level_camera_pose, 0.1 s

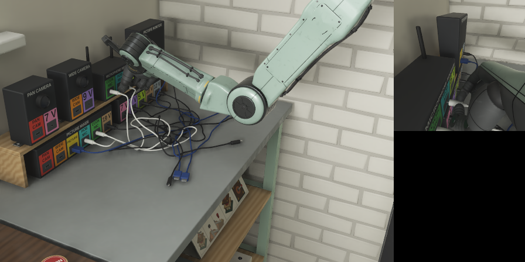R -201 583 1402, -45 85 28, 53 0 85, 0, tips 22 41 129, 25 65 131, 9 54 76, -14 51 68. Base. Camera 707, 1 46 89, 100 -2 0
R450646600455585528553500585000t500500500i500500500m500500500r500500500 B500500500

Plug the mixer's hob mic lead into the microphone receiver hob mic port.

R447646602t504528483i506475480m500500499r500501499
